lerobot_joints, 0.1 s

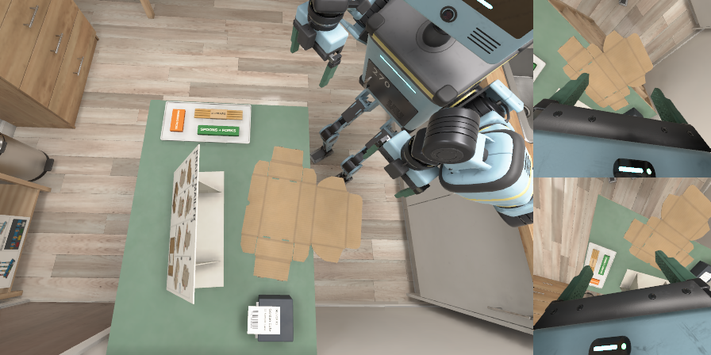R joints 154 15 -88 65 -60 115 -123, 488 -96 1287, 0 0 -100, 0 100 0, 110. L joints 145 39 -83 88 -66 115 -124, 477 222 1218, 0 0 -100, 0 100 0, 110. Torso joints 415. Base. Camera 840 189 1770, -20 -20 -96, -83 56 5
{"right_j1.pos": 153.9, "right_j2.pos": 15.1, "right_j3.pos": -88.0, "right_j4.pos": 64.7, "right_j5.pos": -59.6, "right_j6.pos": 115.0, "right_j7.pos": -122.8, "right_grip.pos": 100, "left_j1.pos": 144.9, "left_j2.pos": 38.7, "left_j3.pos": -83.0, "left_j4.pos": 88.1, "left_j5.pos": -66.0, "left_j6.pos": 114.8, "left_j7.pos": -123.6, "left_grip.pos": 100, "t1.pos": 414.6, "forward.pos": 0.0, "left.pos": 0.0, "turn_left.pos": 0.0}

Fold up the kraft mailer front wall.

{"right_j1.pos": 153.9, "right_j2.pos": 14.7, "right_j3.pos": -88.1, "right_j4.pos": 64.2, "right_j5.pos": -59.7, "right_j6.pos": 115.1, "right_j7.pos": -123.0, "right_grip.pos": 100, "left_j1.pos": 144.8, "left_j2.pos": 38.8, "left_j3.pos": -83.1, "left_j4.pos": 87.9, "left_j5.pos": -66.1, "left_j6.pos": 114.8, "left_j7.pos": -123.9, "left_grip.pos": 100, "t1.pos": 414.6, "forward.pos": 5.5, "left.pos": 10.4, "turn_left.pos": -1.1}
